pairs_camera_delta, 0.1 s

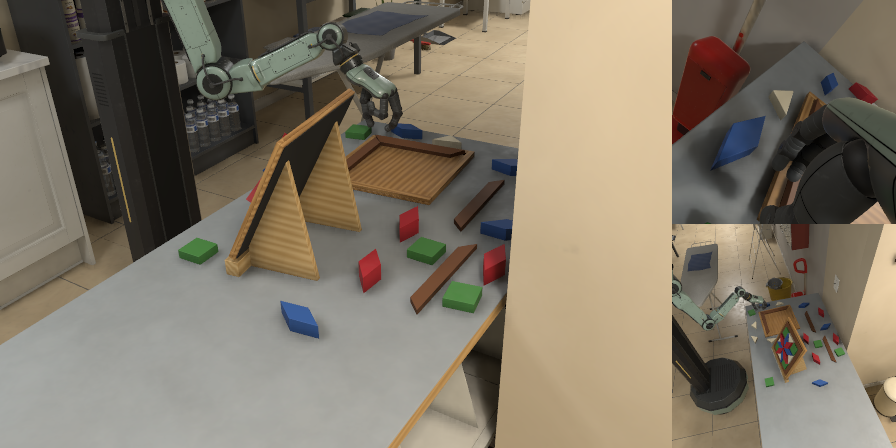R 121 -276 1906, 6 87 49, 87 20 -45, 38, tips 19 28 149, 31 85 150, 8 84 150, -14 48 80. Base. Camera 755, -5 -87 -49

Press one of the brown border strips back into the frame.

position x=+0 y=+7 z=+4 grip=+1 thumb thumb_x=+0 thumb_y=-1 thumb_z=+0 index index_x=+0 index_y=+0 index_z=+0 middle middle_x=+0 middle_y=+0 middle_z=+0 ring ring_x=+0 ring_y=+0 ring_z=-1
